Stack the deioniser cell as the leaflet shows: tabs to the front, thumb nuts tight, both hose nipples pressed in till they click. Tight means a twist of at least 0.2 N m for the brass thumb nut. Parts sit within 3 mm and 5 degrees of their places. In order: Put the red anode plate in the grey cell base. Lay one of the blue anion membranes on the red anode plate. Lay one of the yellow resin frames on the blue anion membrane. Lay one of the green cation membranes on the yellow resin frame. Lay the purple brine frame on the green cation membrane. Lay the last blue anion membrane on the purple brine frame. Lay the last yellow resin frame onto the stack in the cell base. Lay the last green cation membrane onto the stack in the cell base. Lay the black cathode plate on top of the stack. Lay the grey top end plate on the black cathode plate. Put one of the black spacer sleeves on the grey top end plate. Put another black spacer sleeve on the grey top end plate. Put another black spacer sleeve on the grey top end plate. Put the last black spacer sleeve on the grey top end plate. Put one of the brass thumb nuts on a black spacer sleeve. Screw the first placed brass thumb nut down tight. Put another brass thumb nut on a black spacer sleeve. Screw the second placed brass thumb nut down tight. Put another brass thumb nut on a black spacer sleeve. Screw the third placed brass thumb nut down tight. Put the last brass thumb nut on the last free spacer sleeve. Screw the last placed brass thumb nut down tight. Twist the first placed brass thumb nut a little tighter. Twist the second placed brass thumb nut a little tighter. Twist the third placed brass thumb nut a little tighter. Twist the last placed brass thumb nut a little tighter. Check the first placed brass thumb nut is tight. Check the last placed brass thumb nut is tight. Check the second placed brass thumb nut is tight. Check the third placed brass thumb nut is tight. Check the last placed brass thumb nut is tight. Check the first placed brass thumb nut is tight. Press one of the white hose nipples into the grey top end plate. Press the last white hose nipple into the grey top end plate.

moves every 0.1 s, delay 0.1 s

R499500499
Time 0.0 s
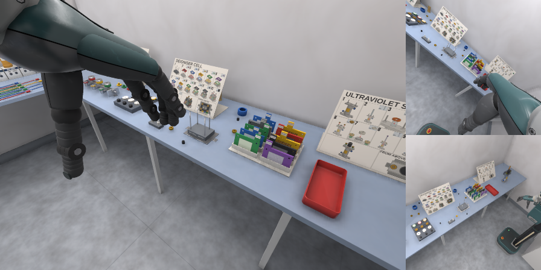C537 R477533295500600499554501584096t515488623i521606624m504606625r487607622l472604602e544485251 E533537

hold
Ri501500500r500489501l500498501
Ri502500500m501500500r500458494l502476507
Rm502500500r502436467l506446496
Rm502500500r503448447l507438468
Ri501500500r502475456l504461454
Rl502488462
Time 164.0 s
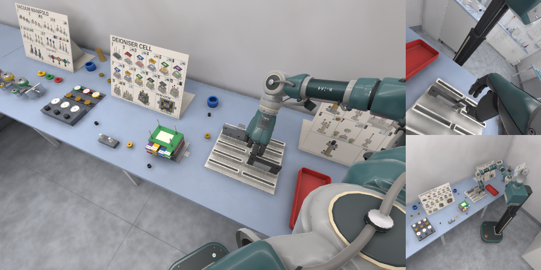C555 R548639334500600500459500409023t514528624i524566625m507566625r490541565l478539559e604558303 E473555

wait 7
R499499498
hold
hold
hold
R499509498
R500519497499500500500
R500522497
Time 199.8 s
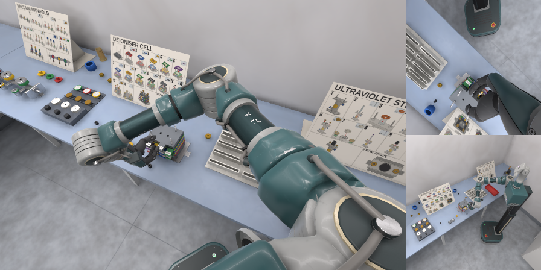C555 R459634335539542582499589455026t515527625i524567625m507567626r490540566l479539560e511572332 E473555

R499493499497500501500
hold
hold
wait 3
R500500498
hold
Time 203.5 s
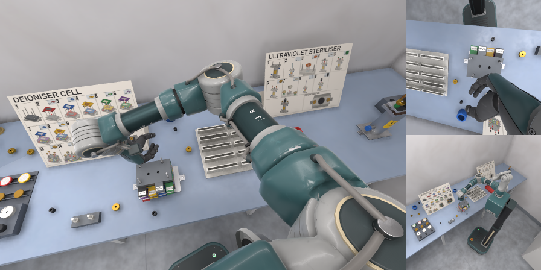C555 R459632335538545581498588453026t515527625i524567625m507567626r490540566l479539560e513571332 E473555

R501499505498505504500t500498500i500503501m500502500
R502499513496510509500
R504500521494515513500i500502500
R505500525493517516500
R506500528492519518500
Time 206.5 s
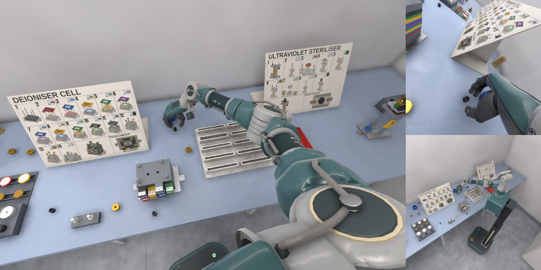C555 R469670382500600500400500506030t515525625i524569625m507569626r490540566l479539560e544597325 E473555

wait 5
R500498498
hold
R500498499
hold
hold
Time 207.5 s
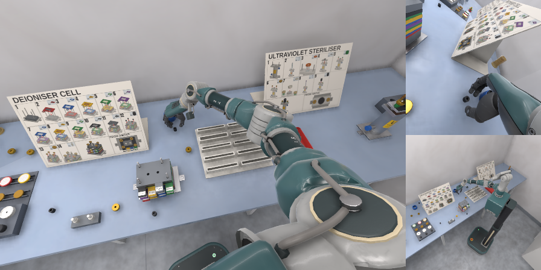C555 R469670383500600500400500506030t515525625i524569625m507569626r490540566l479539560e544597325 E473555

R499499498
R499500498
R497501497
R496502497
R495503497
R496503497
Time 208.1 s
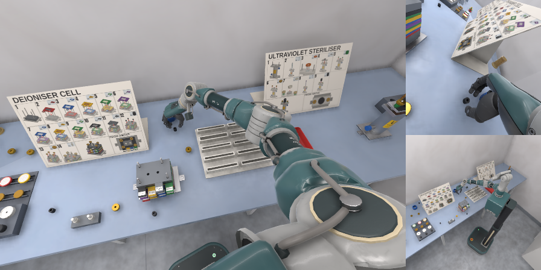C555 R468670382500600500400500506030t515525625i524569625m507569626r490540566l479539560e543597325 E473555

R497504497
R498504497
R499505498
R499505498
R500505499
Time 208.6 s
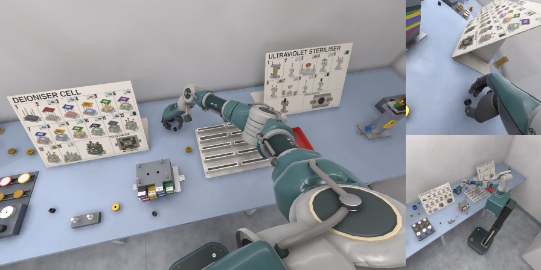C555 R467673382500600500400500506030t515525625i524569625m507569626r490540566l479539560e541598324 E473555

R500504499
R500504499
R500505498
R500505498
R499505498
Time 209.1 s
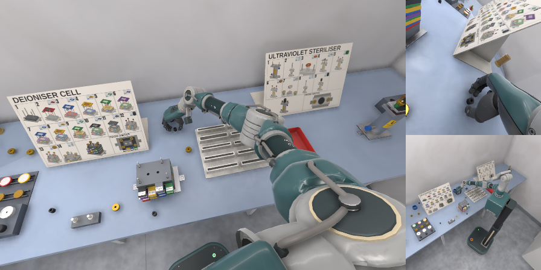C555 R467676382500600500400500506030t515525625i524569625m507569626r490540566l479539560e540599324 E473555

R499505498
R500499498m499501500
hold
hold
hold
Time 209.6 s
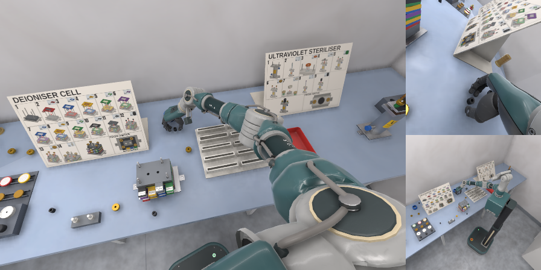C555 R467676382500600500400500506030t515524625i524569625m506569625r490540566l479539560e539599324 E473555

hold
hold
Rt500506500i500495500m501495500
hold
Rt500506500i500495500m500495500
Rt500506500i500495500m500494500
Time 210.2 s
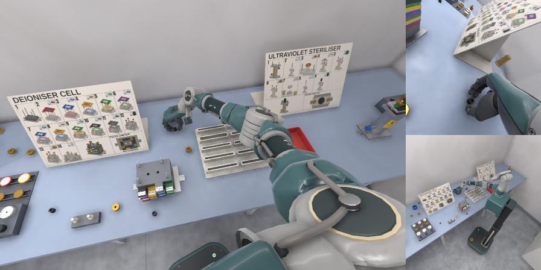C555 R467676382500600500400500506021t515529625i524564625m507565625r490540566l479539560e539599324 E473555

Rt500506500i500495500m500494500
Rt500506500i500495500m500494500
Rt500506500i500495500m500494500
Rt500502500i500495500m500494500
Rt500501499i500494500m500500499
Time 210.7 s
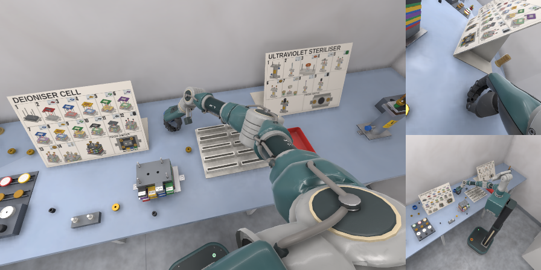C555 R467676382500600500400500506009t515534626i524558626m507557626r490540566l479539560e539599324 E473555

Rt501508497i499498499m500497498
Rt501514495i499498498m499496497r500501498l500500498
Rt502516496i498497498m499494498r500500497
R500494499t501511497l501500497
R500486498r500500497
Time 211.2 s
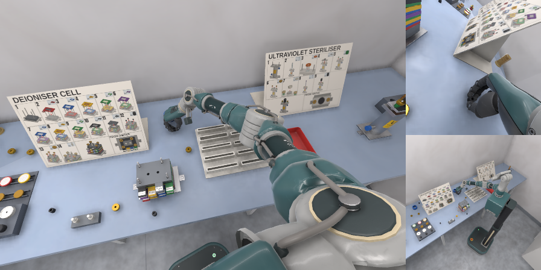C555 R467676382500600500400500506007t515537625i524559626m506558626r490540563l479539557e540599324 E473555

R499475498t500509497i499494498r500500497l501501497
R500467498t500510497m500494497r500500497
R499461497
R499458495500499500500i499494498r500500497l500500498
R495456488500497500500t500511497l500500498
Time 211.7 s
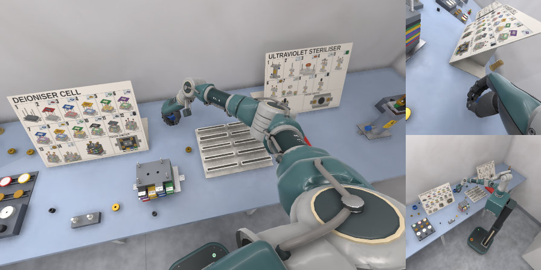C555 R467660381500600500400500506007t515536625i524558625m506557626r491540560l479540554e548593327 E473555

R492456478500495500500r500501497l500500498
R488460468500492500500t500512496m500494497l500501498
R485465459500490500500t500514495i499493497m500493497
R482469453499488500500r499501499
R481472450499487500500l500501499
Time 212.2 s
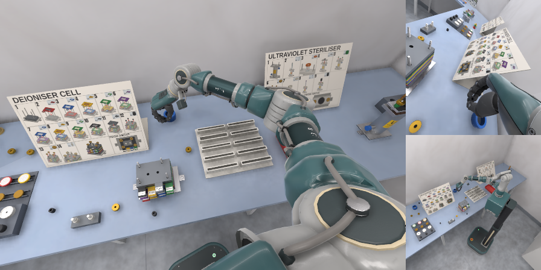C555 R461641365500600501400500492006t515536625i524557625m506557626r490541557l479541551e555587328 E473555

R481476448500487500500i498494498r499502499
R480480447500487500500
R480484446500486500500
R479488446499486500500
R481493448499487500500
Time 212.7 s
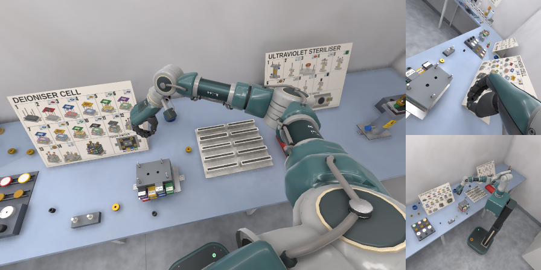C555 R451631339500600501405500469006t515536624i524558625m506557626r490543556l478542551e552586329 E473555

R483497454499488500500
R487503464500491499500t499513496
R491510475500494500500
R495513486500497500500
R498513494
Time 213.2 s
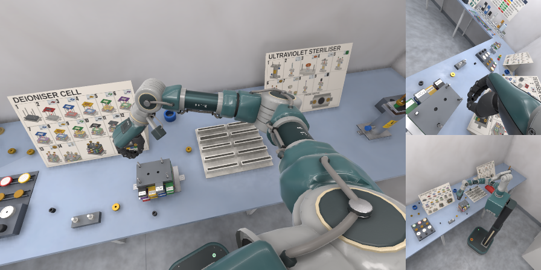C555 R446634324500600500410500456007t515536625i524558625m506557626r490543556l478542551e547589329 E473555

R499510498
R499510498
R499508498
R500506498
R500503499
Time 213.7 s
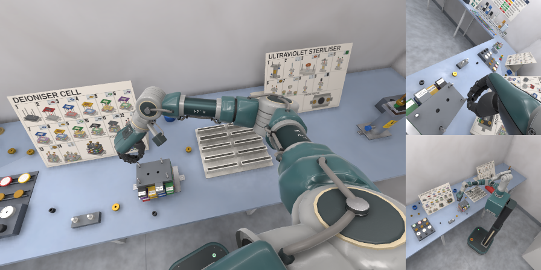C555 R446638323500600500410500456007t514536625i524558625m506557626r490543556l478542551e547591328 E473555

R500502499
hold
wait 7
R499500498
R498501496
R497503495
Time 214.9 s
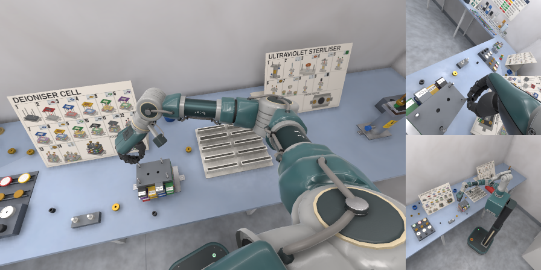C555 R445639323500600500410500456007t514536625i524558625m506557626r490543556l478542551e547592328 E473555

R498504495
R499504497
R499504498
R499505499
R499506498
